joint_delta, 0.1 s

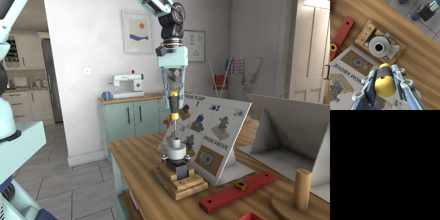R joints 19 34 45 91 -26 66 -32, 539 112 272, 0 0 -100, -90 44 0, 30. Torso joints 369. Base. Camera 362 -501 374, 22 95 -20, 97 -23 -4

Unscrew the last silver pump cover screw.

R454477428501548486761491
